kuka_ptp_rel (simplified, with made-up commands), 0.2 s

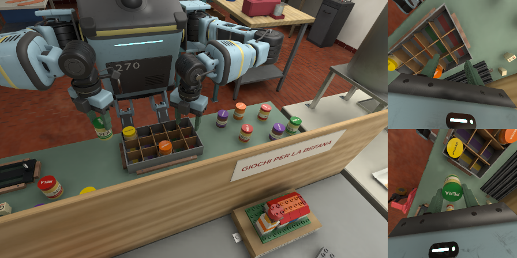R joints 128 46 -91 124 -77 92 -56, 392 -177 168, 0 -1 -100, 71 70 -1, 44. L joints 120 31 -92 113 95 -89 37, 431 93 121, 1 -1 -100, 71 71 0, 60. Torso joints 433. Base. Camera 917 -95 631, -64 28 -72, 35 94 6

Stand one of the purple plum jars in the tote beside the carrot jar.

R: PTP_REL {A1 -0.05, A2 -8.73, A3 -0.02, A4 -5.50, A5 0.17, A6 -0.90, A7 3.11}
R: GRIP(34.4)
L: PTP_REL {A1 0.37, A2 7.38, A3 0.13, A4 5.60, A5 0.21, A6 -0.45, A7 -1.74}
